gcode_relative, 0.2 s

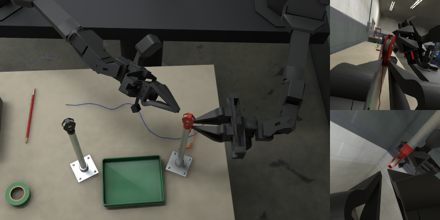R 591 83 313, 60 79 12, -41 43 -80, 12. L 609 136 259, 2 -100 1, -100 -2 -3, 11. Camera 1031 22 1178, -45 4 -89, 1 100 4

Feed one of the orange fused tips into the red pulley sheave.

G4 P0
